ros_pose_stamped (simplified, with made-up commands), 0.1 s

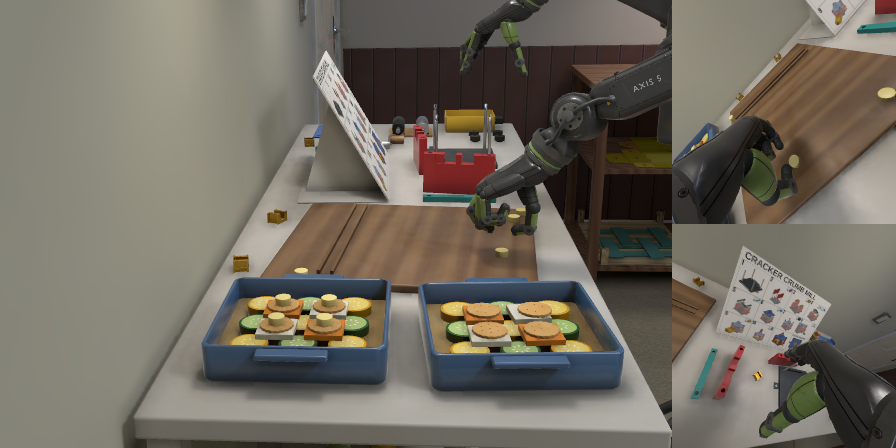R 420 71 1117, 0 0 -100, 100 0 0, 96, tips 15 -12 123, 21 106 124, 4 106 125, -13 107 122, -28 104 102. L 262 494 927, 0 -1 -100, -99 -12 0, 13, tips 17 -27 107, 17 -67 108, 6 -44 74, -10 -40 66, -22 -39 60. Base. Camera -110 1729 1367, 45 -84 -31, -88 -47 -2
right_pose: {position: {x: 0.4201, y: 0.0706, z: 1.1170}, orientation: {x: 0.707, y: 0.707, z: -0.001, w: 0.001}}
right_gripper: {position: 0.0960}
right_thumb: {thumb_x: 0.0150, thumb_y: -0.0120, thumb_z: 0.1231}
right_index: {index_x: 0.0211, index_y: 0.1056, index_z: 0.1242}
right_middle: {middle_x: 0.0040, middle_y: 0.1063, middle_z: 0.1253}
right_ring: {ring_x: -0.0125, ring_y: 0.1067, ring_z: 0.1216}
right_little: {little_x: -0.0281, little_y: 0.1044, little_z: 0.1022}
left_pose: {position: {x: 0.2619, y: 0.4940, z: 0.9266}, orientation: {x: 0.747, y: -0.665, z: 0.003, w: 0.002}}
left_gripper: {position: 0.0132}
left_thumb: {thumb_x: 0.0172, thumb_y: -0.0271, thumb_z: 0.1067}
left_index: {index_x: 0.0174, index_y: -0.0670, index_z: 0.1077}
left_middle: {middle_x: 0.0063, middle_y: -0.0437, middle_z: 0.0742}
left_ring: {ring_x: -0.0098, ring_y: -0.0403, ring_z: 0.0658}
left_little: {little_x: -0.0215, little_y: -0.0392, little_z: 0.0596}
base: {forward: 0.0000, left: 0.0000, turn_left: 0.000}

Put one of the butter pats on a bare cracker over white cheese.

right_pose: {position: {x: 0.4199, y: 0.0706, z: 1.1171}, orientation: {x: 0.707, y: 0.707, z: 0.000, w: 0.000}}
right_thumb: {thumb_x: 0.0149, thumb_y: -0.0120, thumb_z: 0.1231}
left_pose: {position: {x: 0.2618, y: 0.4941, z: 0.9238}, orientation: {x: 0.747, y: -0.665, z: 0.003, w: 0.002}}
left_thumb: {thumb_x: 0.0172, thumb_y: -0.0270, thumb_z: 0.1067}
left_index: {index_x: 0.0168, index_y: -0.0666, index_z: 0.1077}
left_middle: {middle_x: 0.0063, middle_y: -0.0437, middle_z: 0.0743}
left_ring: {ring_x: -0.0099, ring_y: -0.0403, ring_z: 0.0651}
left_little: {little_x: -0.0213, little_y: -0.0392, little_z: 0.0597}
